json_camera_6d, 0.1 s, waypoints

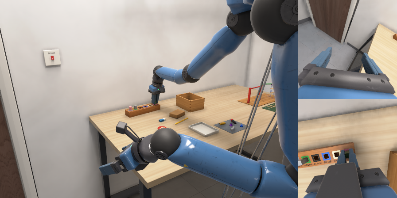R 40 17 1474, -11 86 50, 83 -20 52, 14. L -103 191 674, -64 37 67, 56 -38 74, 94. Base. Camera 530, -2 -95 -31
{"right": {"position": [0.040, 0.017, 1.474], "rotation": [-0.545, -0.476, 0.690, 0.831, -0.195, 0.522], "gripper": 0.014}, "left": {"position": [-0.103, 0.191, 0.674], "rotation": [-0.527, -0.849, -0.037, 0.557, -0.378, 0.739], "gripper": 0.094}, "base": [0.000, 0.000, 0.000]}

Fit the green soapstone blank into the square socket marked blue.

{"right": {"position": [0.039, 0.004, 1.470], "rotation": [-0.535, -0.475, 0.698, 0.837, -0.190, 0.512], "gripper": 0.008}, "left": {"position": [-0.102, 0.190, 0.674], "rotation": [-0.531, -0.847, -0.038, 0.557, -0.382, 0.737], "gripper": 0.094}, "base": [0.000, 0.000, 0.001]}
